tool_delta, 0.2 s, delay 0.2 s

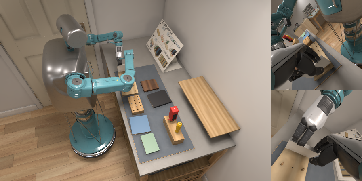R -55 1095 1176, 0 100 0, 8 0 100, 30, tips 15 25 125, 21 69 125, 4 69 125. L -139 1094 1204, 0 100 1, -20 -1 98, 30, tips 15 -24 125, 21 -69 125, 4 -69 125. Base. Camera 1219, 0 78 63, 100 0 0

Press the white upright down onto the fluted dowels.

R499500519500500500501t500500500i500500500m500500500 L500501518500500500501t500500500i500500500m500500500 B500500500
